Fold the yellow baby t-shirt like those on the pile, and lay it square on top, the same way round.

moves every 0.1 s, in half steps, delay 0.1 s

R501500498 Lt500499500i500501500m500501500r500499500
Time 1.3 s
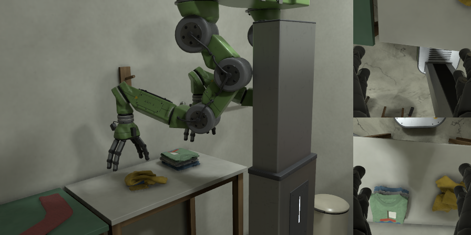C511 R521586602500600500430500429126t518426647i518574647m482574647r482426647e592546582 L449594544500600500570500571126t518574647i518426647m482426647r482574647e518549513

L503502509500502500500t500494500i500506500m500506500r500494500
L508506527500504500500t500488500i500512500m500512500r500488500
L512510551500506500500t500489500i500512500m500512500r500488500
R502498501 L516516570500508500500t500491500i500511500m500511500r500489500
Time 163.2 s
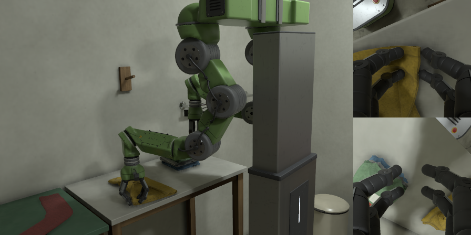C511 R518596627500600500481500402027t518479646i518521646m482521647r482479647e579560588 L451637553500600500404500472017t519518645i518484644m482485644r482515644e517571513

Lt500500502i500499503r500502503
L507504500t500497501i500501502m500502502r500497501
L509506501t500495500i500503501m500502501r500496500
L507506500t500495500i500503501m500503501r500494500
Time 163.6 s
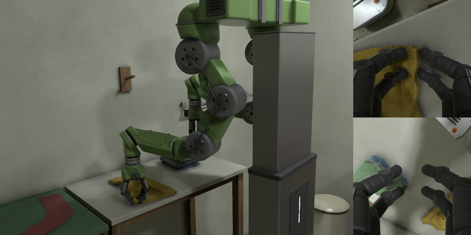C511 R518596627500600500481500402027t518479646i518521646m482521647r482479647e579560588 L452637553500600500404500472015t519517647i518485646m482487646r482516647e517571513

L507504500t500495500i500503501
L507504500t500495500i500503501m500503501r500494500
L506506499t500495500i500503501m500503501r500494500
L506506499t500495500i500503501m500503501r500494500
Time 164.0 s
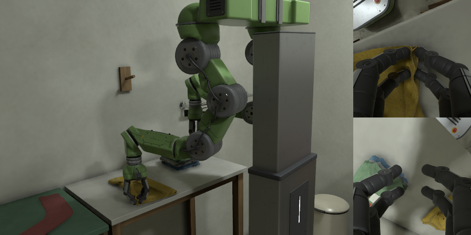C511 R518596627500600500481500402027t518479646i518521646m482521647r482479647e579560588 L453637554500600500404500472004t519510647i518490646m482492646r482510647e518571512

L504504498t500495500i500504501m500504501r500493500
Lt500494500i500504500m500505500r500492499
Lt500493499i500506500m500506500r500496498
Lt500493498i500504499m500504498r500492497
L504506498t500483491i500522489m500523488r500473486
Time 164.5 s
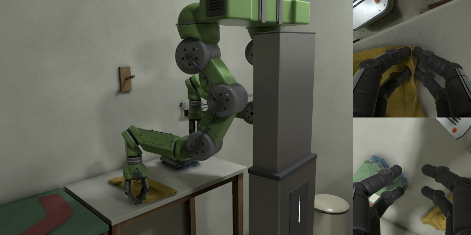C511 R518596627500600500481500402027t518479646i518521646m482521647r482479647e579560588 L453636554499600500404500472000t519507648i518491648m482493648r482510649e518571512

Lt500472482i500537475m500537474r500458472
Lt500466476i500545465m500545464r500451461
Lr500451462
Li500544466
hold
Lr500452462
hold
L501498498
L503498499500498500500
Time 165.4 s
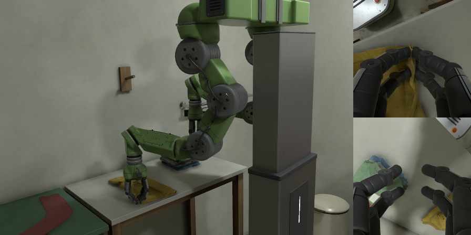C511 R518596627500600500481500402027t518479646i518521646m482521647r482479647e579560588 L453637554500600500404500472000t519505647i518492647m482493647r482508648e518571512

L506494499499496502500
L507488500496494502500t500469478
L509482501496492502500
L509480501498492503500
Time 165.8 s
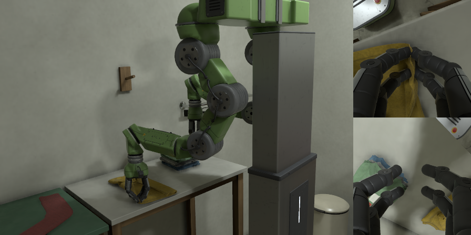C511 R518596627500600500481500402027t518479646i518521646m482521647r482479647e579560588 L454635554499600498405498469000t519503646i518492647m482493647r482508648e519570511

L511482502497492505500t499471480
L509484504494492508500
L512488503493490510500
L516492506491490513500
